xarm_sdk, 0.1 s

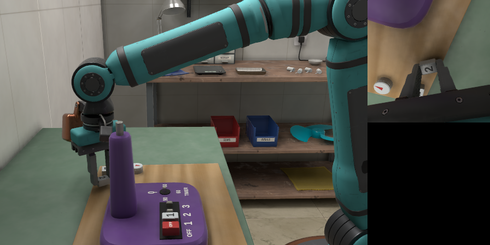R 681 -209 38, 0 0 -100, 98 18 0, 28. Camera 846 565 425, -41 -86 -32, -90 43 0
arm.set_servo_cartesian([681.3, -209.0, 38.1, -179.7, -0.1, 100.5])
arm.set_gripper_position(213)

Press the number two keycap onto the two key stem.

arm.set_servo_cartesian([667.7, -186.4, 89.7, -180.1, 0.2, 117.5])
arm.set_gripper_position(2)
